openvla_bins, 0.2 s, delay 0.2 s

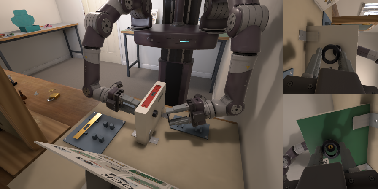R -25 55 593, 90 35 -26, -12 77 62, 40. L 111 86 554, -97 22 14, -25 -91 -33, 40. Base. Camera 491, -3 -83 -56

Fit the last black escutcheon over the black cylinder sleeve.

128 128 128 128 128 128 82 120 126 128 143 151 141 82 128 128 128
